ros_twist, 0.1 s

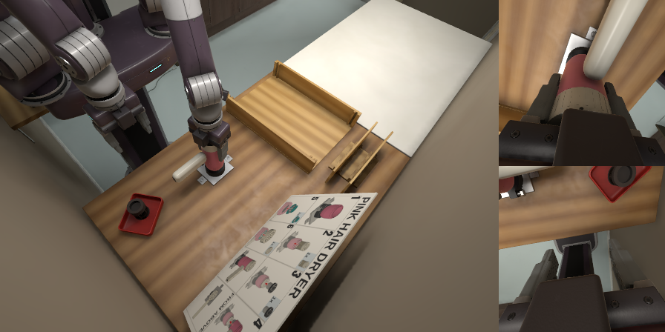R 315 -120 1052, -1 0 -100, 0 -100 0, 72. L 435 25 964, 0 0 -100, -98 -19 0, 58. Base. Camera 752 -204 1551, -31 39 -87, 73 68 5

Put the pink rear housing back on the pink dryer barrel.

right_twist: {linear: {x: 0.000, y: 0.000, z: 0.000}, angular: {x: 0.00, y: 0.00, z: 0.00}}
right_gripper: {position: 0.072}
left_twist: {linear: {x: 0.000, y: 0.000, z: 0.000}, angular: {x: 0.00, y: 0.00, z: 0.00}}
left_gripper: {position: 0.048}
cmd_vel: {linear: {x: 0.000, y: 0.000}, angular: {z: 0.00}}
